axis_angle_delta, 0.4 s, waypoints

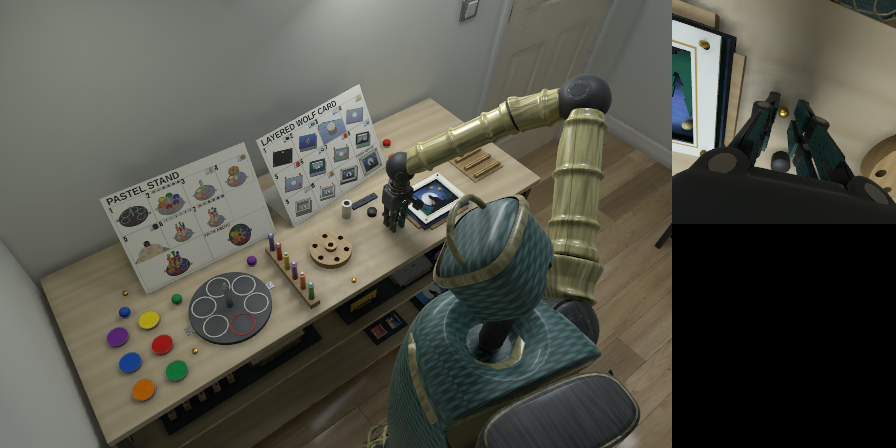R 651 -150 28, -1 0 -100, -22 98 0, 22. Base. Camera -258 438 1257, 60 -26 -76, -39 -92 0

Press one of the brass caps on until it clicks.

position: 0.0 -0.1 -0.7; rotation: 0.02 0.00 -1.00 0.5; gripper: 0.7
base: 0.0 0.0 0.0
